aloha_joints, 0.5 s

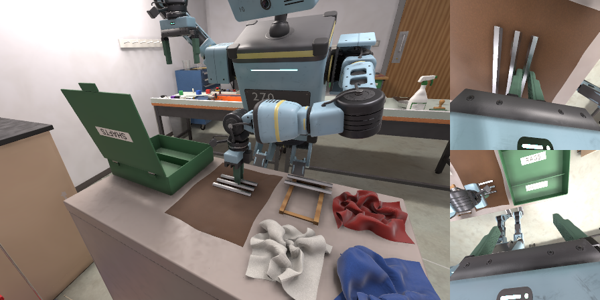R joints 19 134 39 119 141 -89 47, 338 -268 396, 0 0 -100, 0 -100 0, 110. L joints 103 8 -98 98 76 -82 1, 405 -33 14, 0 0 -100, -100 1 0, 13. Torso joints 416. Base. Camera 946 226 420, -78 -44 -44, -47 88 -5
[1.800, 0.147, -1.715, 1.719, 1.329, -1.431, 0.024, 0.12, 0.330, 2.336, 0.674, 2.075, 2.455, -1.548, 0.813, 1.00, 0.416, 0.000, 0.000, 0.000]

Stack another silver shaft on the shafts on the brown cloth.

[1.819, 0.155, -1.694, 1.740, 1.349, -1.454, 0.030, 0.26, 0.330, 2.336, 0.674, 2.076, 2.455, -1.548, 0.814, 1.00, 0.416, 0.000, 0.000, 0.000]
